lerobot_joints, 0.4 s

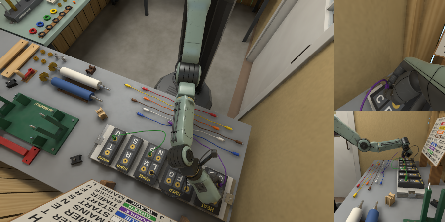R joints -23 43 55 42 -73 -9, 665 445 89, -42 43 -80, 75 67 -3, 0, tips 20 44 148, 21 70 151, 8 54 77, -14 51 68. Torso joints 606. Base. Camera 789 249 852, -36 -19 -91, -50 86 2
{"j1.pos": -22.9, "j2.pos": 43.4, "j3.pos": 55.2, "j4.pos": 42.2, "j5.pos": -72.8, "j6.pos": -9.1, "grip.pos": 0, "thumb_x.pos": 20.4, "thumb_y.pos": 43.7, "thumb_z.pos": 148.4, "index_x.pos": 21.3, "index_y.pos": 70.0, "index_z.pos": 150.7, "middle_x.pos": 8.5, "middle_y.pos": 53.7, "middle_z.pos": 76.7, "ring_x.pos": -13.6, "ring_y.pos": 51.4, "ring_z.pos": 68.1, "t1.pos": 605.6, "forward.pos": 0.0, "left.pos": 0.0, "turn_left.pos": 0.0}

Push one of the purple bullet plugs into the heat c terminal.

{"j1.pos": -22.9, "j2.pos": 43.3, "j3.pos": 53.6, "j4.pos": 42.4, "j5.pos": -71.7, "j6.pos": -10.2, "grip.pos": 0, "thumb_x.pos": 23.5, "thumb_y.pos": 75.8, "thumb_z.pos": 134.5, "index_x.pos": 27.3, "index_y.pos": 37.7, "index_z.pos": 135.8, "middle_x.pos": 7.5, "middle_y.pos": 53.7, "middle_z.pos": 76.4, "ring_x.pos": -13.6, "ring_y.pos": 51.4, "ring_z.pos": 68.1, "t1.pos": 605.4, "forward.pos": 0.0, "left.pos": 0.0, "turn_left.pos": 0.0}
